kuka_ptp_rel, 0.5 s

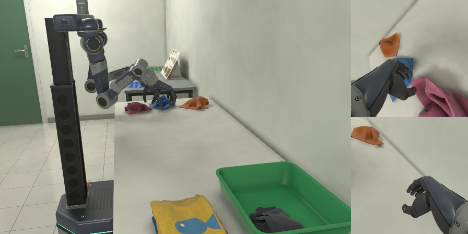R joints -14 13 49 116 20 -95 -41, 434 -301 963, 9 2 -100, 98 20 9, 36, tips 15 21 124, 21 72 125, 4 72 125, -12 73 122, -27 75 109. L joints 20 -8 -27 114 -1 -78 -4, 386 145 861, -13 2 -99, -98 17 14, 31, tips 15 -24 124, 21 -70 125, 4 -70 126, -12 -71 121, -28 -73 110. Torso joints 650. Base. Camera 223 -1801 1377, 16 94 -31, 98 -18 -1

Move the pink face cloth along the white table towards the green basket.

R: PTP_REL {A1 -0.04, A2 -0.05, A3 -0.04, A4 -0.04, A5 -0.01, A6 0.10, A7 0.05}
R: GRIP(36.1)
L: PTP_REL {A1 0.12, A2 -1.31, A3 0.63, A4 -2.31, A5 -0.06, A6 3.49, A7 -0.87}
L: GRIP(31.5)
